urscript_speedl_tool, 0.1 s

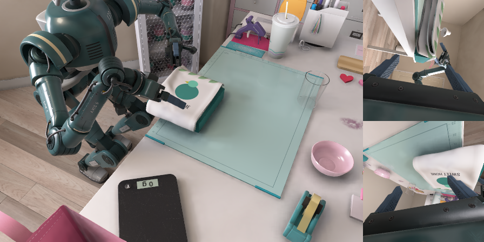R -32 611 636, 69 70 21, -62 41 67, 109. L -14 722 957, 6 0 -100, -1 -100 0, 110. Camera 1551, 1 74 67, 100 -1 0

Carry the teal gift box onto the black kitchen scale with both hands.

speedl(in_tool([0.077, 0.069, -0.073, 0.10, -0.57, 1.33]), a=5) # right
rq_move(3) # right
speedl(in_tool([0.000, 0.000, 0.000, 0.00, 0.00, 0.00]), a=5) # left
rq_move(0) # left
